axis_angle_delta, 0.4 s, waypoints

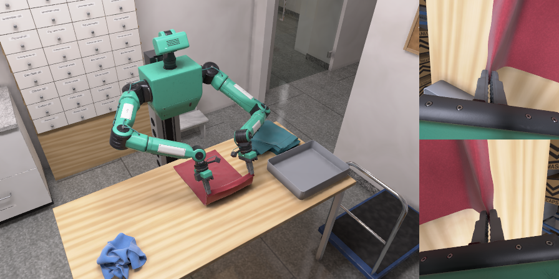R 690 -131 114, 42 1 -91, 91 2 42, 5. L 688 140 112, 41 3 -91, -91 -3 -41, 4. Base. Camera 1702 -720 1369, -68 40 -62, 52 86 -1

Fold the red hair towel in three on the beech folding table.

right position: -6.3 -0.2 -0.3; rotation: 0.02 -1.00 0.01 9.7; gripper: 0.5
left position: -6.3 -0.2 -0.3; rotation: 0.04 -1.00 0.00 9.9; gripper: 0.5
base: 0.0 0.0 0.0
